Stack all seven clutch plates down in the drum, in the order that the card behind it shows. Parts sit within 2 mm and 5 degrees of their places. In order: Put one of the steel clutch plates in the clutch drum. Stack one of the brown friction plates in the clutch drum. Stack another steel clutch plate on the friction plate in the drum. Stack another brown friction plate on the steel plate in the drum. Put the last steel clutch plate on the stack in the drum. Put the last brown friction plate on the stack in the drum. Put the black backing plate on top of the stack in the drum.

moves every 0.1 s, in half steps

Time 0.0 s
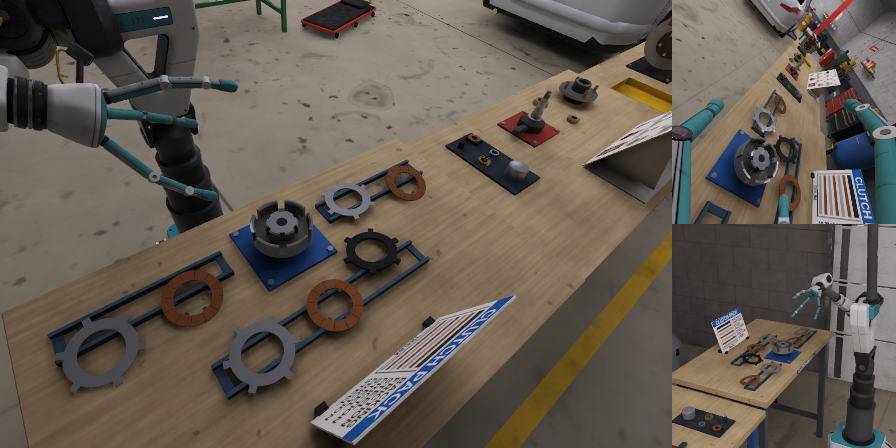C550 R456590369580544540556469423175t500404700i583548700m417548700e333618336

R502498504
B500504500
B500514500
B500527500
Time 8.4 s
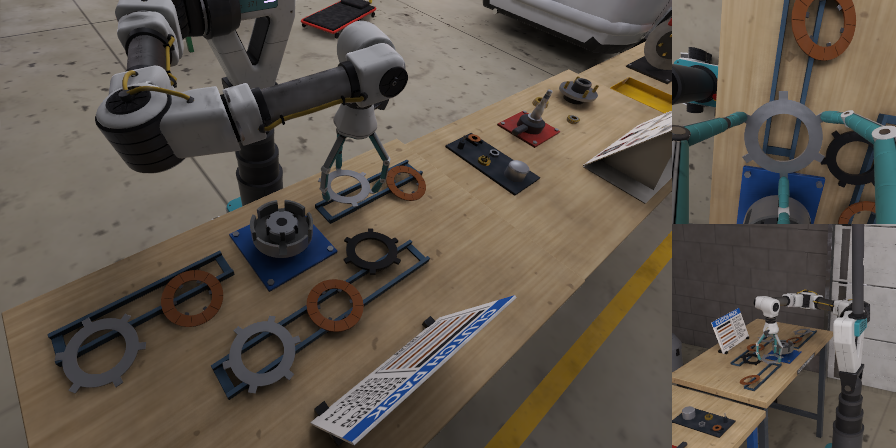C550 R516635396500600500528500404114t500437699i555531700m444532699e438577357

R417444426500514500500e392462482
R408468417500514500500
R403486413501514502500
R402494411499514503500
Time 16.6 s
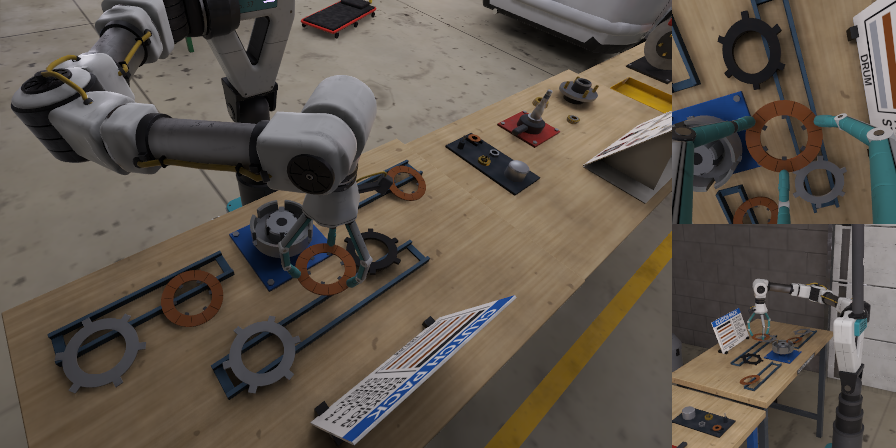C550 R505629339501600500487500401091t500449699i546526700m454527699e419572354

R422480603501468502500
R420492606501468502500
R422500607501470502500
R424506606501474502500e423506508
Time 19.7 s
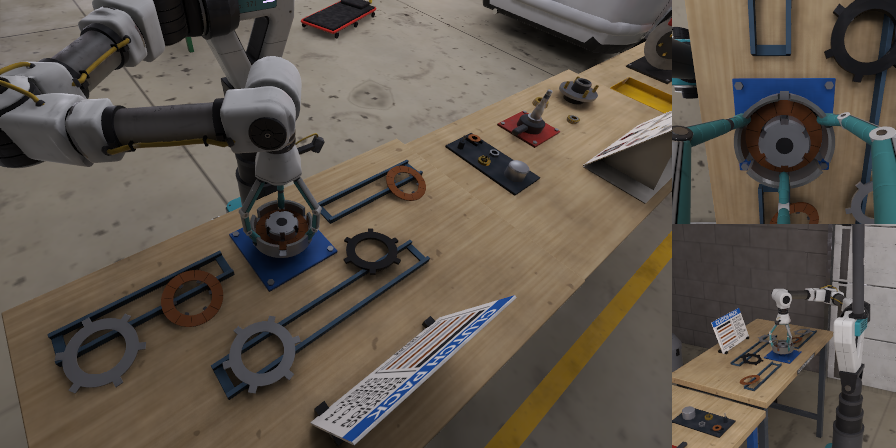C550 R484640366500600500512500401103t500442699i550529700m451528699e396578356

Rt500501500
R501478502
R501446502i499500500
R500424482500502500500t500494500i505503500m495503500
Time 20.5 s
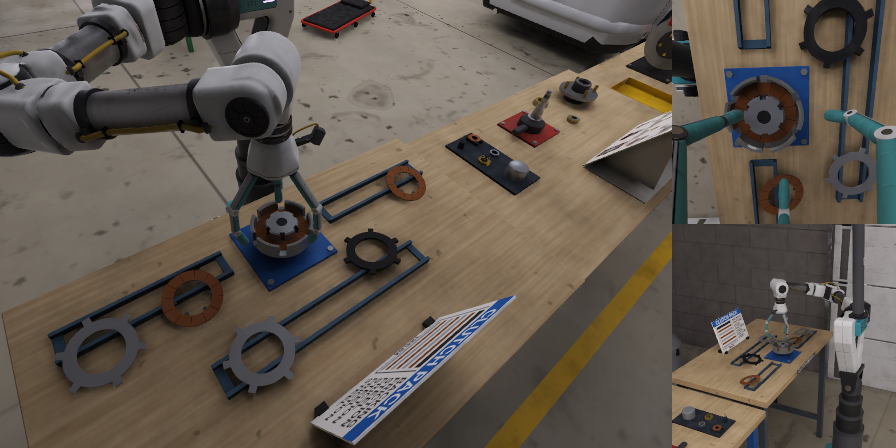C550 R483628356500600500509500400122t500432699i558534700m442534699e396573356

R494494375498514501500
R494498375498516501500e513490498
R494502375498516501500
R494510375498518501500
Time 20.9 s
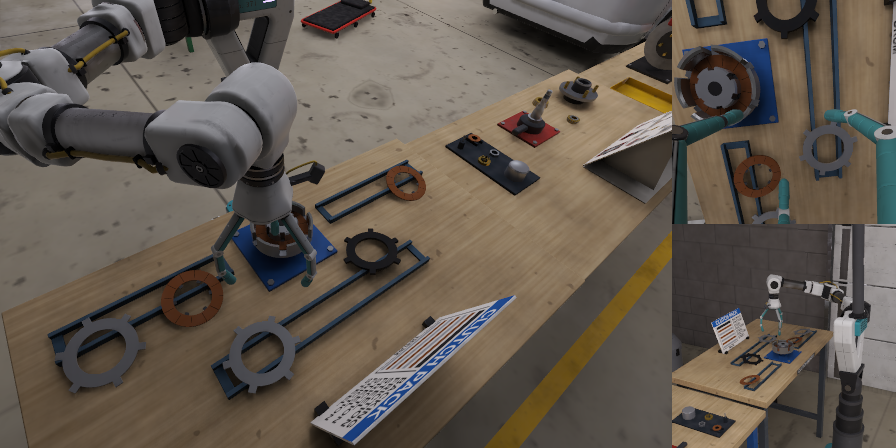C550 R482627332500600501499501400123t500432699i559534700m441534699e399572356

R493522378497516499500
R496540387497516499500
R495560403497514499500
R496572430498510501500
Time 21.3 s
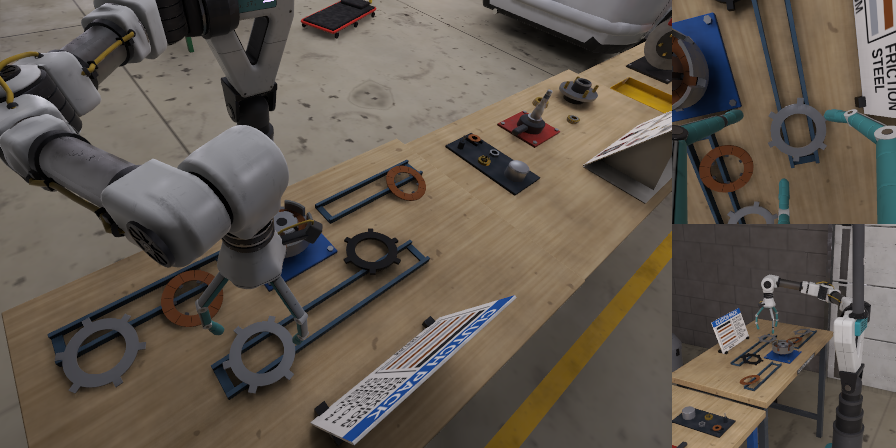C550 R481632314500600501491501400123t500432699i559534700m441534699e404573355

R497570459497508499500
R501550484
R499528498497502499500
R501508502
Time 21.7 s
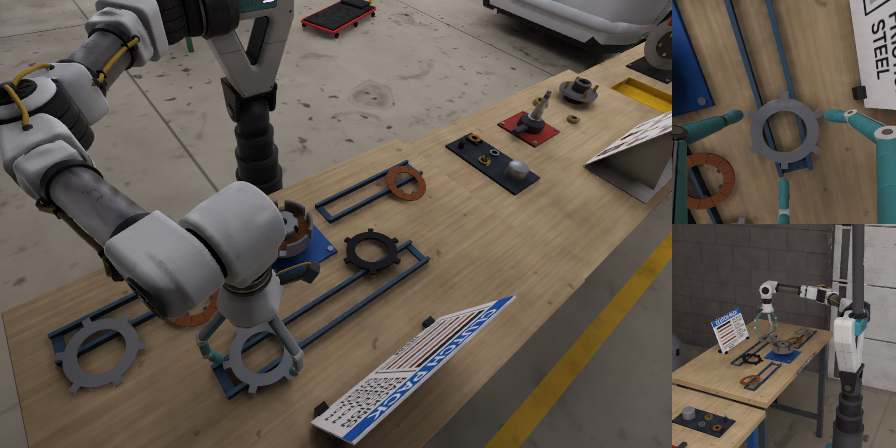C550 R481643306500600500487500401123t500432699i559534700m441534699e406577355

hold
hold
R499506503
R499516503
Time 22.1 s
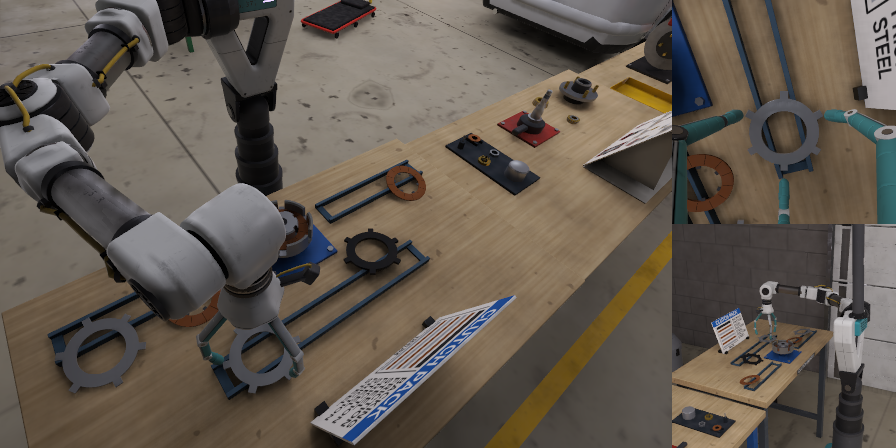C550 R481644306500600500487500401123t500432699i559534700m441534699e406577355

R499526503
R501528502
R501522502
R501516502
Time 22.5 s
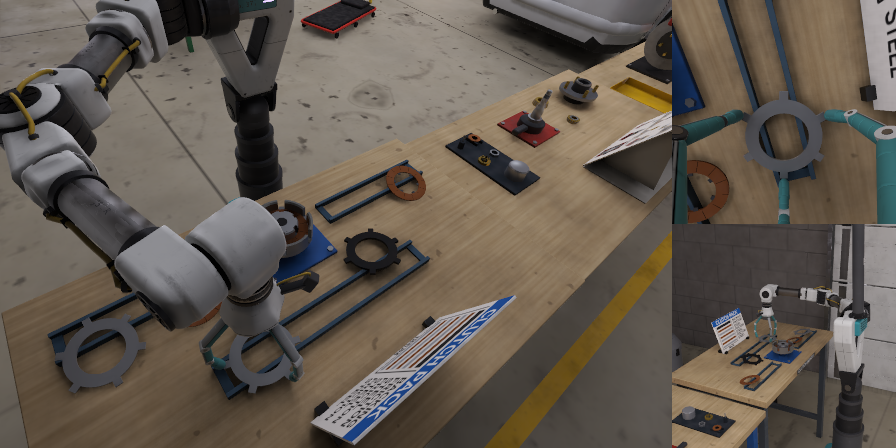C550 R481649306500600500487500401123t500432699i559534700m441534699e406579355

hold
hold
Rt500503500m503498500
Rt500506500m505497500
hold
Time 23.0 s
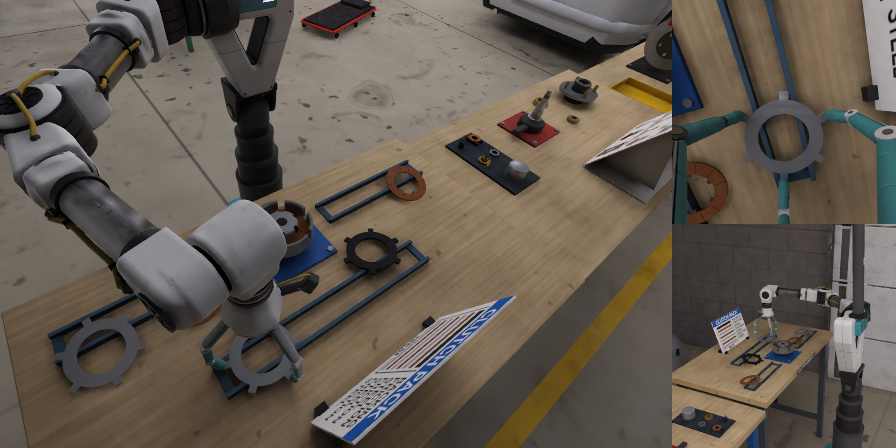C550 R481650306500600500487500401121t500435699i559534700m443533699e406580355

Rt500506500m505497500
Rt500502500i498499500m503498500
Rt500508501i490494501m511494501
Rt500509501i488493501m512493501
Rt500510501i488493501m514492501
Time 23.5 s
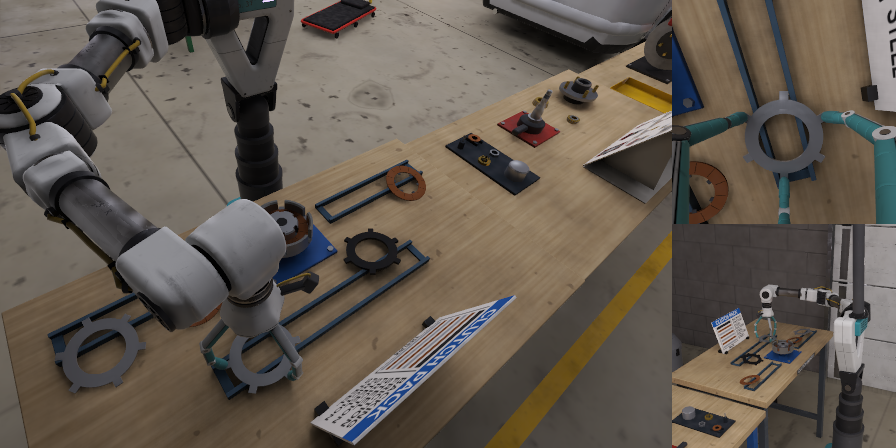C550 R481650306500600500487500401114t500438700i555532700m444533699e406580355

Rt500511500i489494500m515491500
Rt500512500i487493500m516490500
Rt500513500i485492500m518489500
Rt500515500i484491500m519488500
Rt500516500i482490500m521487500
R500492504t500517499i480489499m523486499
R500472504t500518499i479488499m524485499
R500442513500498500500t500519499i477487499m526484499
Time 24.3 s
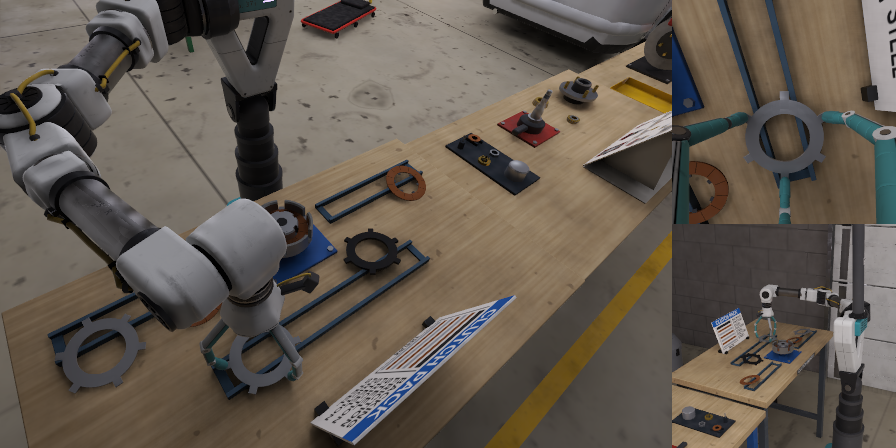C550 R481649306500600500487500401114t500439699i555532700m445534699e406579355

R502408530500494500500t500521499i476486499m527483499
R502398557500490500500t500522499i474485499m529482498
R504406586500488500500t500523499i473483498m531481498
R504428608501486502500
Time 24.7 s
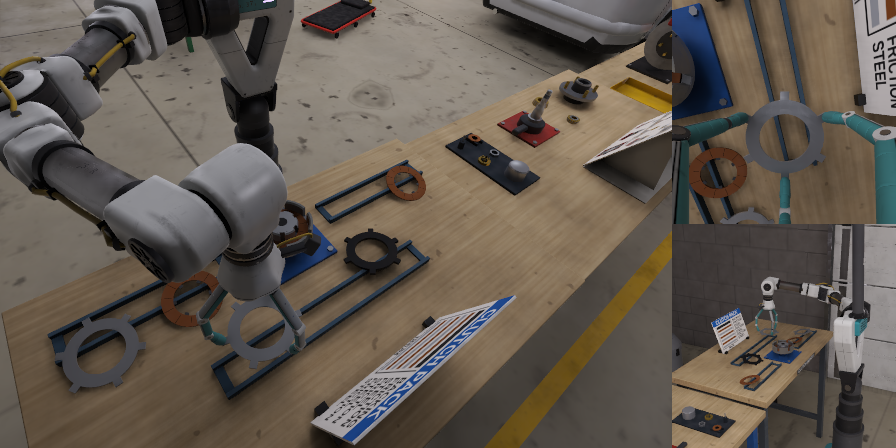C550 R481634313501600500491500400114t500439699i555533700m445534699e403574355

R505452623501484502500
R507470631501484502500
R506484634500484500500
R505492637502484499500
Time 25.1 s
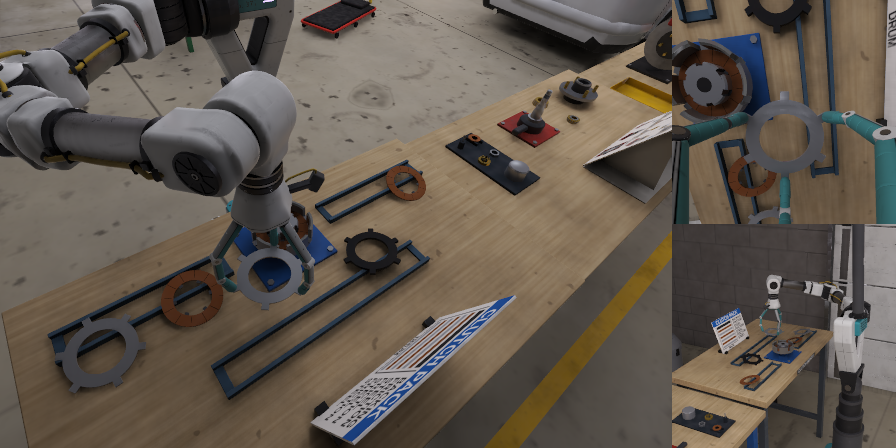C550 R482628334500600499500499400114t500439699i555533700m445534699e398573356

R505496637502484499500e486502503
R506500634503486501500e494502501
R507506631503488501500e500504500
R505516610503490501500
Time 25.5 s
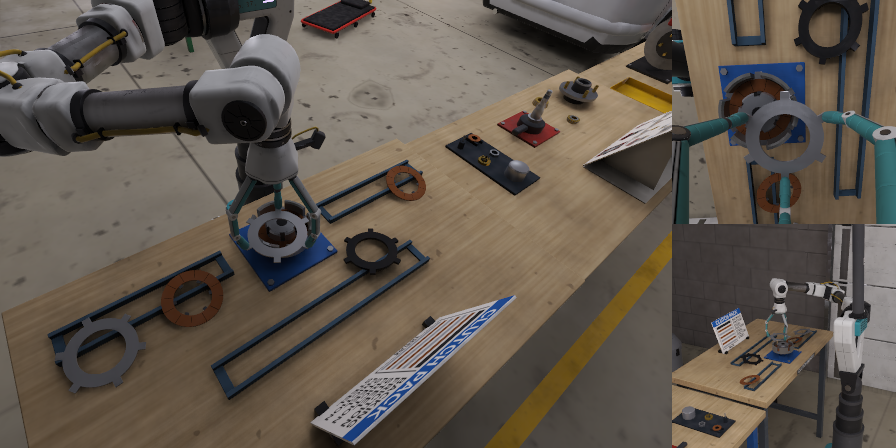C550 R483628357500600499509499400114t500439699i555533700m445534699e396573356

R503528575
R500530540
R500520518
hold
